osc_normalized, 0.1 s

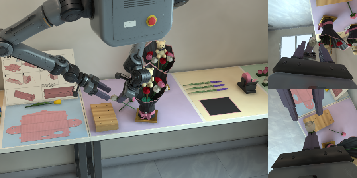R 109 5 205, 49 32 -81, 82 -48 30, 2. L 129 64 243, -24 -77 -59, 89 -42 19, 48. Base. Camera -1434 636 1227, 79 -36 -50, -41 -91 1

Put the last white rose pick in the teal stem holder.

[0.000, 0.000, 0.000, 0.000, 0.000, 0.000, 1.00, -0.012, -0.045, -0.033, 0.006, -0.002, 0.006, -0.02, 0.000, 0.000, 0.000]
